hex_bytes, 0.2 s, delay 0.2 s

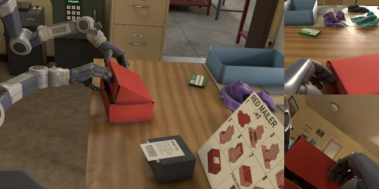R -93 568 1084, 75 63 19, 61 -78 16, 40, tips 15 18 125, 21 73 125, 4 75 125, -12 76 121, -27 77 110. L -54 585 1226, 16 81 -57, -94 -5 -33, 48, tips 15 -15 124, 21 -78 126, 4 -77 126, -12 -78 121, -28 -80 109. Base. Camera 675, 4 49 87, 100 -9 0

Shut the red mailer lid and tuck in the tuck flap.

8077F080680080080090B8008008007F98197FB800800800800800800800800800800800800800800800A8B8008008008088117FF800800800800800800800800800800800800
